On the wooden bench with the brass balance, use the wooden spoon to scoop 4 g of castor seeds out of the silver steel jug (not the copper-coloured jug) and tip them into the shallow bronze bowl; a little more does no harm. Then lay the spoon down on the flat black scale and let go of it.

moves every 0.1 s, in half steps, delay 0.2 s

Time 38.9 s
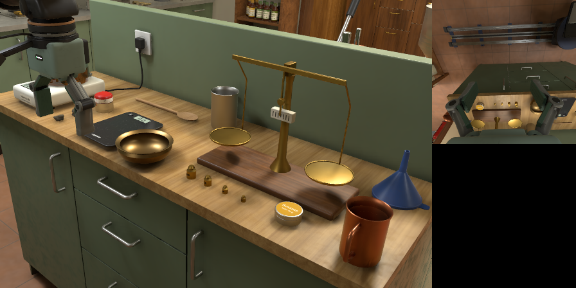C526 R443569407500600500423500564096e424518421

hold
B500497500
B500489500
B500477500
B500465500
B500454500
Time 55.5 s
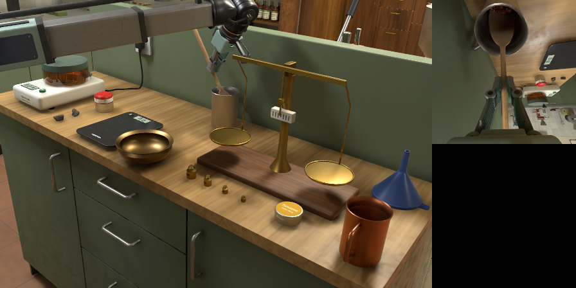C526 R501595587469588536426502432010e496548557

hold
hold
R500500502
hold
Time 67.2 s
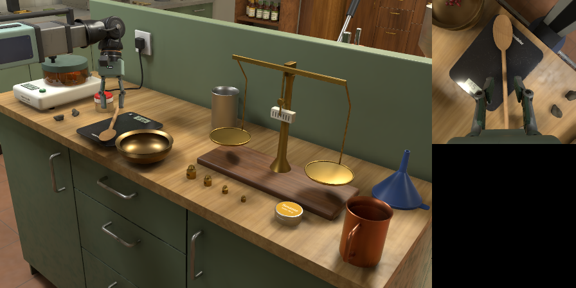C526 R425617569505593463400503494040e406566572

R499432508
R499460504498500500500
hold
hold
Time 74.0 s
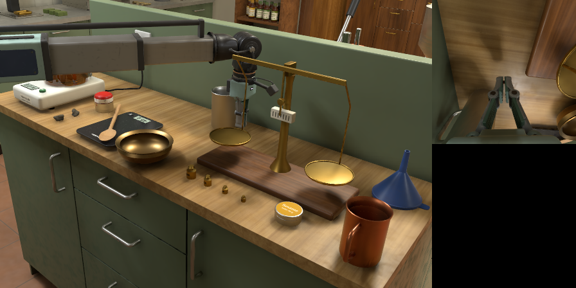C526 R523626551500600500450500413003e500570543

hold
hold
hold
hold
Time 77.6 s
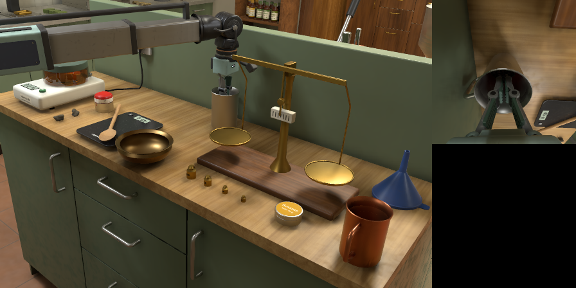C526 R511618577500600500443500418003e489562565

hold
hold
hold
hold
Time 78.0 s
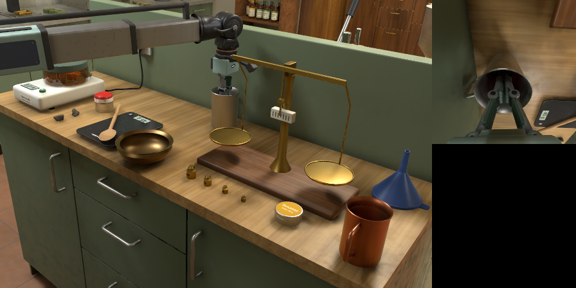C526 R511617577500600500443500418003e489562565

R500500500500500500512
hold
hold
hold
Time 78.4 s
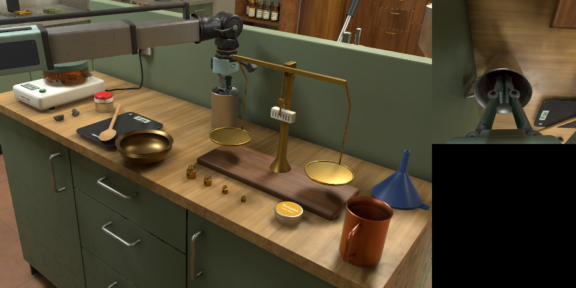C526 R511617577500600500443500418015e489562565

hold
hold
hold
hold
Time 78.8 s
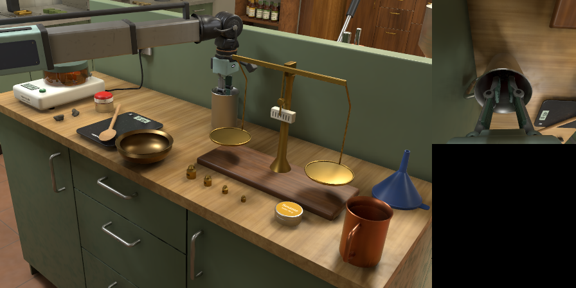C526 R511617577500600500443500418015e489562565

R500496500
R500478500
R500456500
R500432500
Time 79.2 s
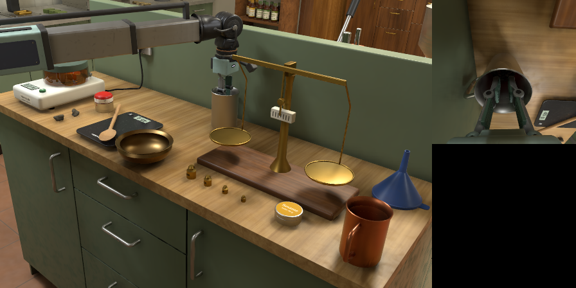C526 R511617577500600500443500418015e489561565

R496416497
R487408494
R474406486
R455414475
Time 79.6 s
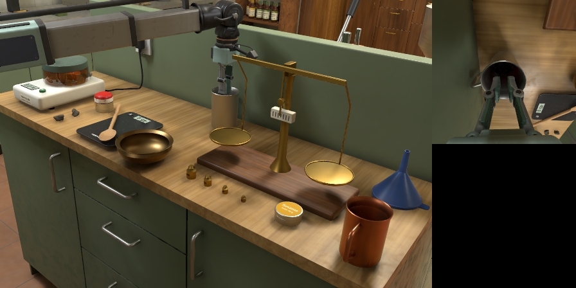C526 R511604576500600500443500418015e489551565

R442426469
R440442468
R449456474
R468472483
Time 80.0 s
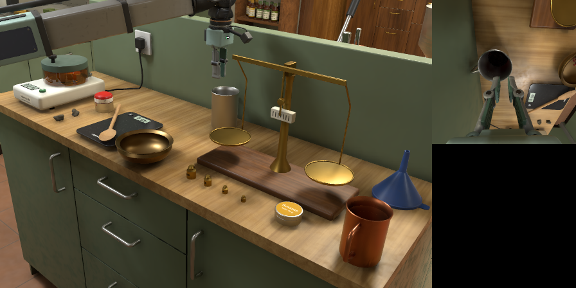C526 R502593572500600500443500418015e481541561

hold
hold
hold
hold
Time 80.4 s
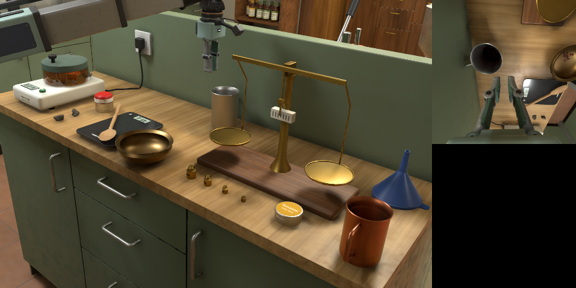C526 R500590570500600500443500418015e478538559

R478494499500500500540
R456488495500500500540
R428480493500500500540
R414476491500500500540
R416476493500500500540
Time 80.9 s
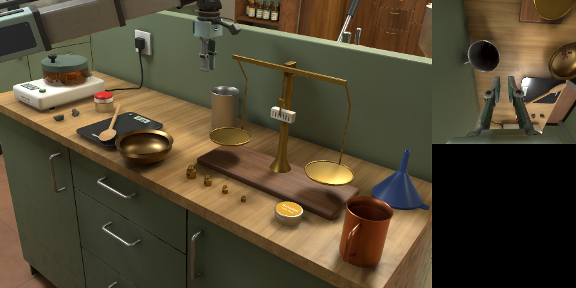C526 R495589570500600500443500418026e473537559

R428480493500500500540
R452488495500500500540
R474494498500500500540
R490498500500500500540
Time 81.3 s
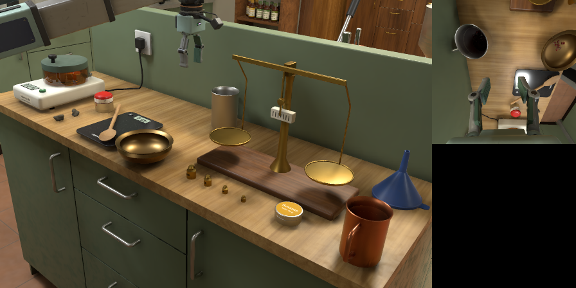C526 R483585569500600500443500418055e462534557

R498498502500500500530
hold
hold
R500500500
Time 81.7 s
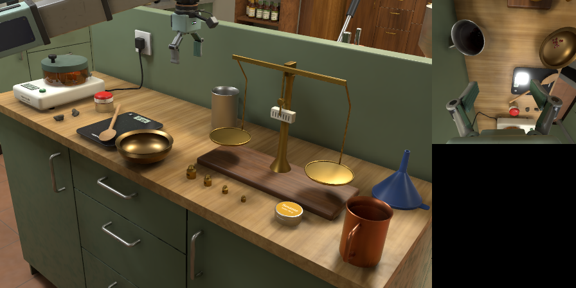C526 R482585569501600500443500418096e460534557

hold
hold
hold
hold
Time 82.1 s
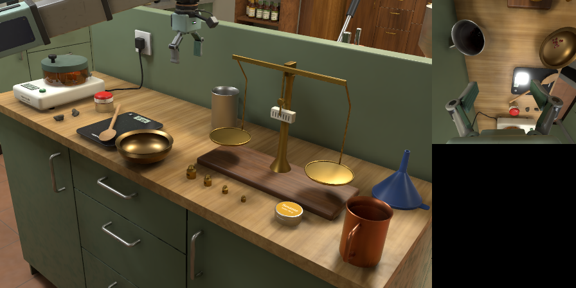C526 R482585569501600500443500418096e460534557

hold
hold
hold
hold
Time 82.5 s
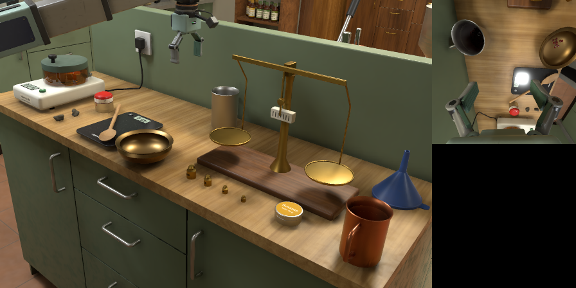C526 R482585569501600500443500418096e460534557

done
